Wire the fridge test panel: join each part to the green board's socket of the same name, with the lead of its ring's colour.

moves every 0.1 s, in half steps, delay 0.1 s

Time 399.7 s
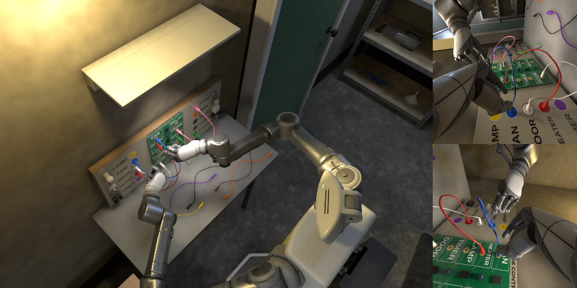C556 R470801436429546553433479428009t516533634i516569635m507546579r489543571e601791465 L448814413442546567434521428010t516468634i517431636m507453579r489457571e471799275

R550492467478504522500 L541494447521496480500
R552498464484508516500 L538498441517490482500
R556506461490512508500 L534502432510484487500
R555514458495516501500 L530508422501478494500
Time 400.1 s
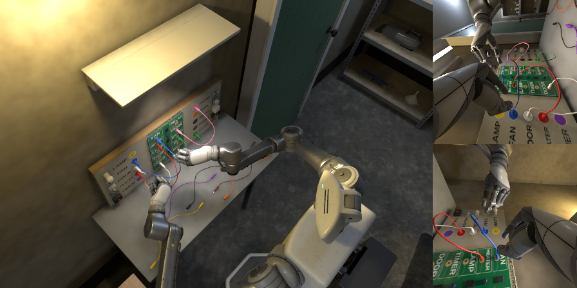C556 R480800429424544548436458436009t516533634i517569635m507547580r489543571e609809460 L456812401447544572441542431009t516467634i517431636m507453580r489457571e482813263

R556520457499520495500 L530512415493472496500
R557524455502522489500 L527514409489468498500e583564459
R560526454503524488500 L526514406486466501500
R560528454504524486500 L526516406486464501500
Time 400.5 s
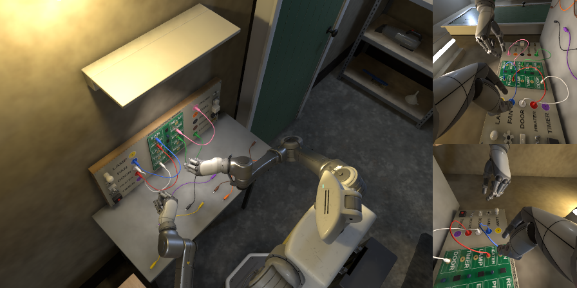C556 R492804420432546557427459446009t516533634i517569635m507547580r489543571e610819454 L461815383436547560456542420009t516467634i517431636m507453580r489457571e499826252

R560528454504524486500e473526463 L525516408486464501500
R557530455504524486500 L524518409484466500500e556510457
R548532459505524484500 L520524416484466500500e502444431
R538538464505524484500 L514528427484464500500e440376422
